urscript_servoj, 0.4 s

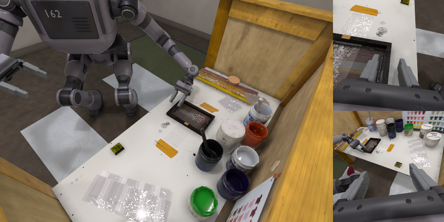R joints 37 27 -24 113 -99 79 -26, 439 -63 333, 16 85 -51, 98 -20 -3, 94. L joints -33 32 36 84 -79 70 -95, 272 478 42, 61 -53 -60, -66 -75 -1, 46. Torso joints 48. Camera 912 361 709, -65 7 -75, 7 100 3
servoj([0.6398, 0.4697, -0.4115, 1.9701, -1.7235, 1.3825, -0.4608]) # right
rq_move(0) # right
servoj([-0.5838, 0.5612, 0.6301, 1.4667, -1.3803, 1.2207, -1.6558]) # left
rq_move(130) # left
set_torso([0.048])

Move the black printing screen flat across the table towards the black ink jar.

servoj([-0.5442, 0.5549, 0.5982, 1.3933, -1.3842, 1.2130, -1.7078]) # left
rq_move(140) # left
